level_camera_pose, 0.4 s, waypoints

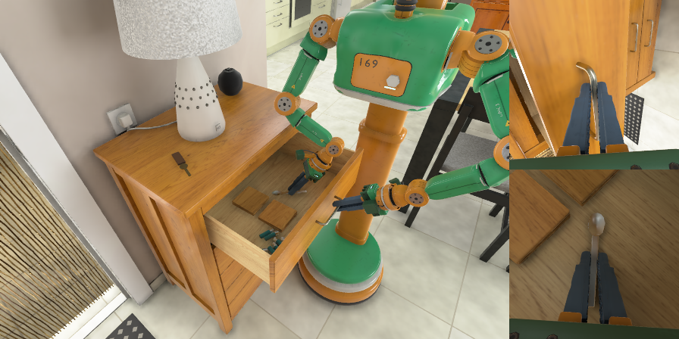R 97 717 698, -56 83 1, 0 -2 100, 9. L 222 650 559, -66 63 40, 51 77 -39, 8. Camera 736, -3 66 75, 100 5 0
R524679424444583501500498600009 L556663390434563540551577461008

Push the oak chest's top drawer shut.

R524680424445583501500499600024 L555663390434563540551577461000
